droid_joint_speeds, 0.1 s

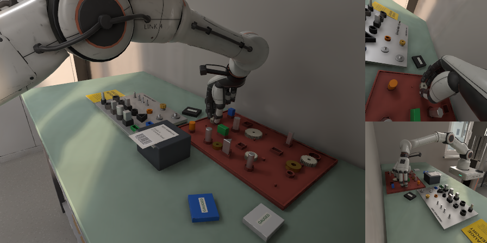R joints -3 59 48 18 68 -92, 834 167 37, -1 0 -100, 49 87 0, 17, tips 21 47 177, 34 86 178, 9 85 178, -14 60 80, -31 59 72. Torso joints 479. Base. Camera 278 -319 394, 57 68 -46, 78 -63 3

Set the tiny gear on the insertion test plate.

[-0.16, -0.27, 0.31, 0.03, -0.23, 0.31, 0.98, 0.003, -0.028, 0.011, 0.000, 0.000, 0.000, 0.000, 0.000, 0.000, 0.000, 0.000, 0.000, 0.000, 0.000, 0.000, 0.000, 0.000, 0.000, 0.00]
